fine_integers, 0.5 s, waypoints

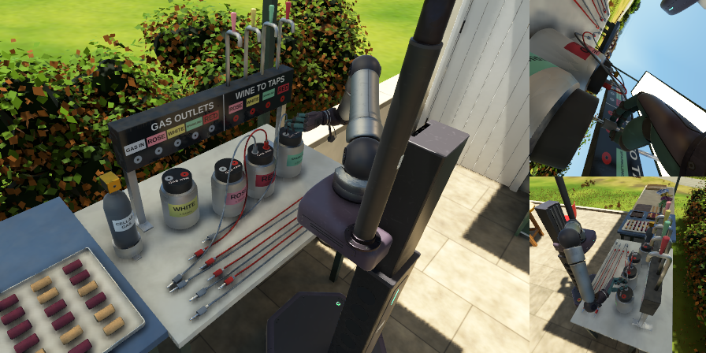R 531 -235 261, 89 44 -10, -43 90 10, 9, tips 14 33 124, 25 58 125, 7 56 125, -11 43 56, -22 42 51. Base. Camera -287 766 993, 53 -57 -62, -70 -71 5
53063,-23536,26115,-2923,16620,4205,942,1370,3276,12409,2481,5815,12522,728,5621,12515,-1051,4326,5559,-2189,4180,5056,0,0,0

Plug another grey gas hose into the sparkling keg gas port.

53077,-23487,25375,-2909,16622,4200,0,1771,6004,11302,2154,4467,11978,544,4298,11811,-1075,4361,5534,-2144,4176,5054,-11,0,-1
